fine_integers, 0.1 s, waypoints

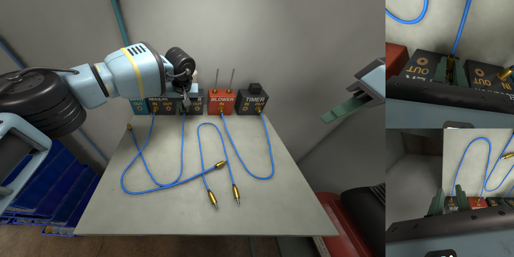R 442 -326 193, 27 8 -96, -31 95 -1, 25. L 665 36 47, 26 -1 -97, 1 100 -1, 15. Base. Head 0 45. Camera 213 0 382, 70 0 -71, 0 -100 0
44177,-32627,19269,-4498,28175,573,2525,66482,3574,4705,161,28769,-113,1472,0,0,0,-1,7931

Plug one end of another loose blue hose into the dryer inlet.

44538,-32578,19047,-4424,28246,568,2525,66781,3574,4505,161,28769,-113,29,35,-8,-3,-16,7894
